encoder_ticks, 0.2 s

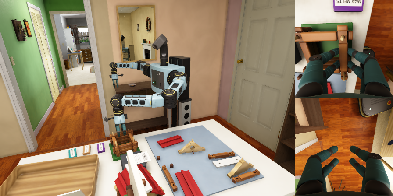R joints 95 109 -87 108 91 -98 -76, 310 -539 159, 0 0 -100, 26 96 0, 26, tips 18 -21 131, 19 21 131, -19 22 131, -19 -21 131. L joints 79 43 -79 78 -98 92 -67, 555 257 91, -1 0 -100, -18 -98 0, 13, tips 19 13 130, 19 -16 130, -19 -14 131, -19 15 130. Torso joints 656. Base. Camera 831 1173 674, -43 -83 -36, -88 48 -5
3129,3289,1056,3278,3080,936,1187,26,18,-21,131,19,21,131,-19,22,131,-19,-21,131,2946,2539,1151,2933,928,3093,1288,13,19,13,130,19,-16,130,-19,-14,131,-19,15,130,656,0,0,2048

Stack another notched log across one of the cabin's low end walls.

3129,3288,1056,3277,3080,936,1187,26,18,-21,131,19,21,131,-19,21,131,-19,-21,131,2945,2539,1150,2933,928,3091,1289,0,19,-8,119,19,19,106,-19,21,106,-19,-18,108,656,0,0,2048
